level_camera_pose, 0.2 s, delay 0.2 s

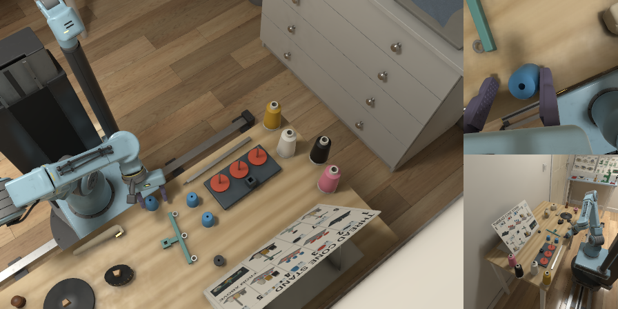R -263 1197 470, 17 85 -50, -94 0 -34, 54. Base. Camera 1228, -1 88 47, 100 1 0
R434799368517585450406500466054 B500500500

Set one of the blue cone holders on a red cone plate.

R434799368517585450406499466014
